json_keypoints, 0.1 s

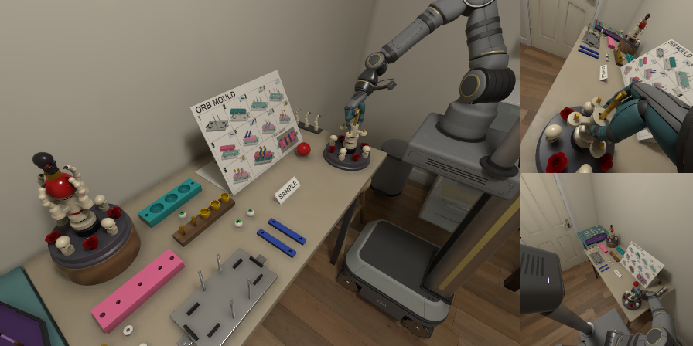R 355 193 937, -27 12 -96, 40 92 0, 19, tips 14 18 104, 13 61 105, 6 37 53. Base. Camera 83 1041 1400, 49 -59 -64, -77 -64 0
{"arm": {"points": [387.5, 178.9, 1052.1, 347.6, 175.4, 937.3, 363.2, 210.8, 937.4], "thumb": [13.6, 17.7, 104.3], "index": [13.2, 60.6, 105.3], "middle": [5.7, 37.4, 53.1]}, "base": [0.0, 0.0, 0.000]}

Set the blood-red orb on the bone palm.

{"arm": {"points": [387.7, 178.8, 1052.2, 344.5, 167.9, 937.4, 366.7, 218.2, 937.4], "thumb": [13.6, 4.7, 104.3], "index": [13.2, 74.6, 105.3], "middle": [5.7, 37.4, 58.1]}, "base": [0.1, -0.1, 0.000]}
